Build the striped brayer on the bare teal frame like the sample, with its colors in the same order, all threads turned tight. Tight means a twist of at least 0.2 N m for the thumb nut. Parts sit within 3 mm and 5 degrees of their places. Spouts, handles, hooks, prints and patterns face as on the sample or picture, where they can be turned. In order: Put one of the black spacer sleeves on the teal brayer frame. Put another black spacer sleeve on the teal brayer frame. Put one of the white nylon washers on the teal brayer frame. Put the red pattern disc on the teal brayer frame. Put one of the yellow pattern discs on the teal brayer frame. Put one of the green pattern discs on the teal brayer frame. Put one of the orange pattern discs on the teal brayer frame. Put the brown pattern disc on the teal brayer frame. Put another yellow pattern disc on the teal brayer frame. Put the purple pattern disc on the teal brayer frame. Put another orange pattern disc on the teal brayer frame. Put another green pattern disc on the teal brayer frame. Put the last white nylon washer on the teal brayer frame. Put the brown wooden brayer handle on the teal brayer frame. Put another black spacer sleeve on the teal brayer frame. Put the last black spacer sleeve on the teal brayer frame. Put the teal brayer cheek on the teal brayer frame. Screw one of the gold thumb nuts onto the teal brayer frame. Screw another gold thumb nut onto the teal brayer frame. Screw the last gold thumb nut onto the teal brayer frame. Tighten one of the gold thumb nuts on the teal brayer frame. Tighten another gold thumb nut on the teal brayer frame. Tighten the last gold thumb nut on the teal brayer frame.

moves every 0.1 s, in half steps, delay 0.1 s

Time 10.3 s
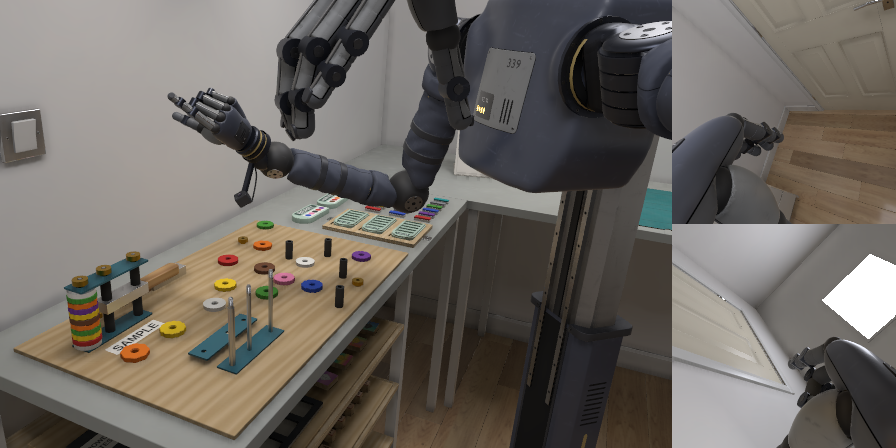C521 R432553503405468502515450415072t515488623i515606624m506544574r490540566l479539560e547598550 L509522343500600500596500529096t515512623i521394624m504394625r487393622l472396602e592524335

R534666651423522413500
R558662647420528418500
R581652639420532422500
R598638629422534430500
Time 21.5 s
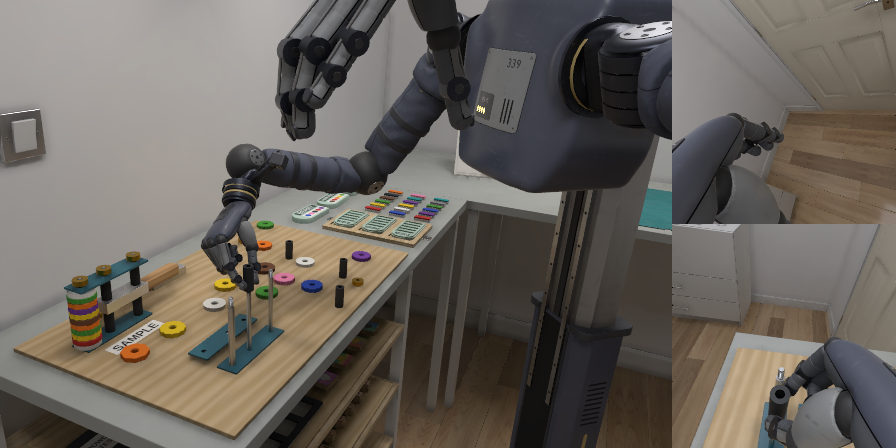C521 R468613464539587469438499421005t515533624i516560625m507545562r490542556l478542551e521588550 L509522343500600500596500529096t515512623i521394624m504394625r487393622l472396602e592524335

R500524500
R500538500
R500550500t500514496r500501500e515512488
R500558500
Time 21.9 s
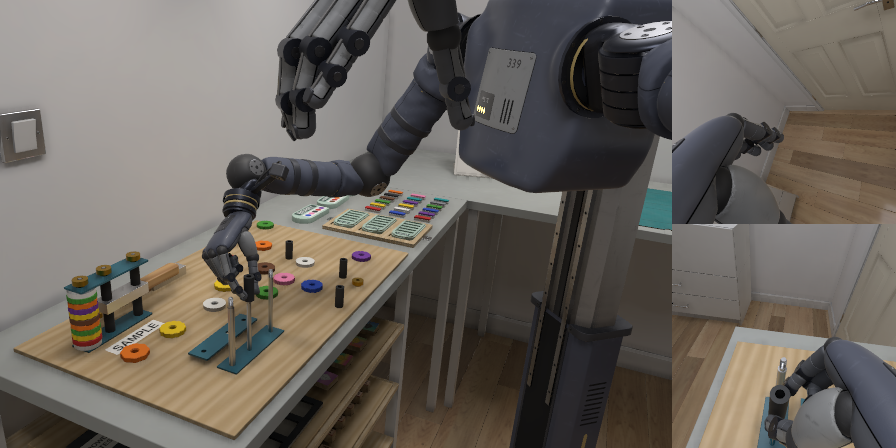C521 R468619464539587469438499421005t516533624i516560625m507545562r490542556l478542551e522589550 L509522343500600500596500529096t515512623i521394624m504394625r487393622l472396602e592524335

R500562500
R501562502500500500500
R500560500
R500556500
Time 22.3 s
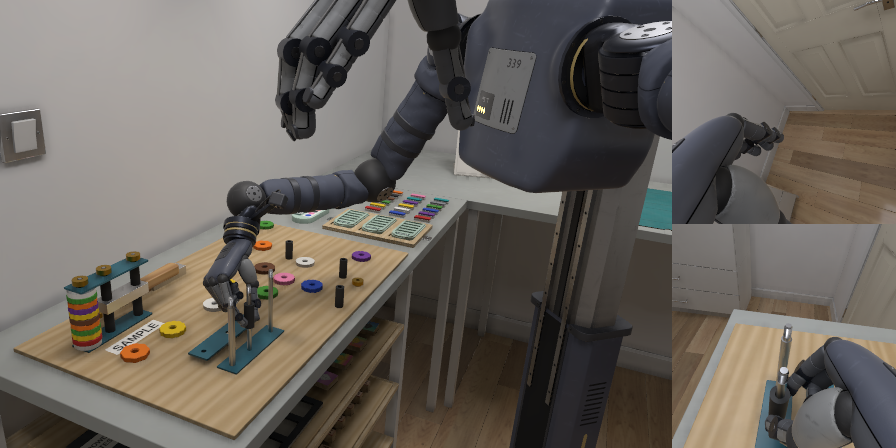C521 R468632464540586469438500421004t515533624i516560625m507545562r490543556l478542551e525591547 L509522343500600500596500529096t515512623i521394624m504394625r487393622l472396602e592524335

R500548500
R501534502
R500522500
R500512500
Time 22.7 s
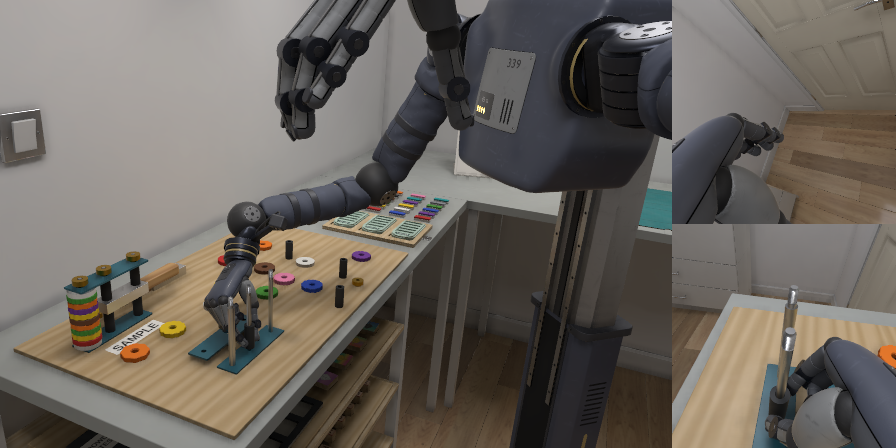C521 R468641464539586469438499421004t515533624i516560625m507545562r490543556l478542551e526593545 L509522343500600500596500529096t515512623i521394624m504394625r487393622l472396602e592524335

hold
hold
R506500498
R513500495
